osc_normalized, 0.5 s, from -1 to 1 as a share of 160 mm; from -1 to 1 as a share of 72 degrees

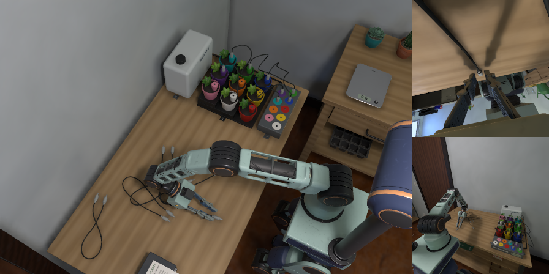R 386 152 34, -76 -9 -65, 11 -99 1, 24. Base. Camera 179 608 1511, 22 -44 -87, -89 -46 0

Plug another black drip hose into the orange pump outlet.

[-0.078, -0.012, -0.069, 0.002, 0.004, -0.001, 0.65, 0.000, 0.000, 0.000]
